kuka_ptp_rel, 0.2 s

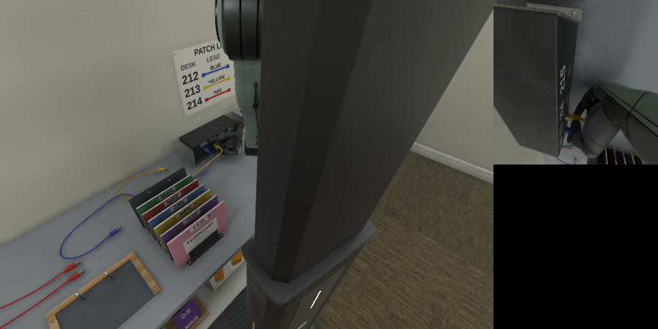R joints 37 21 58 44 -102 69, 552 -99 871, 24 97 -6, -7 -5 -100, 0, tips 22 42 128, 25 67 131, 8 53 78, -14 50 70. Torso joints 758. Base. Camera -260 237 1552, 63 -39 -67, -53 -85 0

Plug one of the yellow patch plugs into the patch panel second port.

PTP_REL {A1 -0.37, A2 0.64, A3 -0.83, A4 0.07, A5 0.38, A6 0.16}
